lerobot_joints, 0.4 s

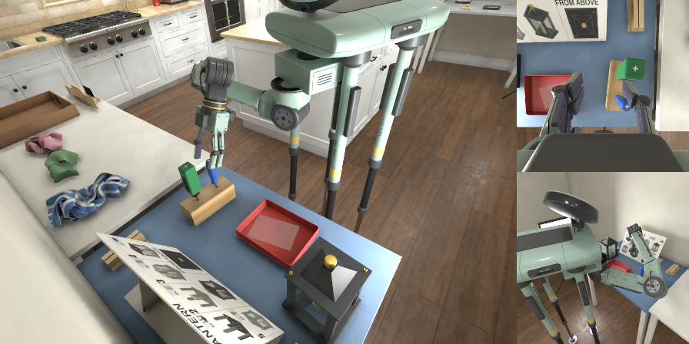R joints 60 98 -50 136 103 -98 58, 576 72 1023, 39 15 -91, 37 -93 1, 66. Torso joints 615. Base. Camera 713 711 1505, -32 -68 -66, -87 48 -7
{"j1.pos": 60.0, "j2.pos": 97.7, "j3.pos": -50.2, "j4.pos": 136.2, "j5.pos": 103.5, "j6.pos": -98.1, "j7.pos": 58.0, "grip.pos": 55, "t1.pos": 615.0, "forward.pos": 0.0, "left.pos": 0.0, "turn_left.pos": 0.0}

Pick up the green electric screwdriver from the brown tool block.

{"j1.pos": 70.6, "j2.pos": 95.5, "j3.pos": -50.5, "j4.pos": 137.5, "j5.pos": 100.9, "j6.pos": -95.5, "j7.pos": 53.5, "grip.pos": 55, "t1.pos": 615.1, "forward.pos": -0.3, "left.pos": 0.0, "turn_left.pos": 0.0}
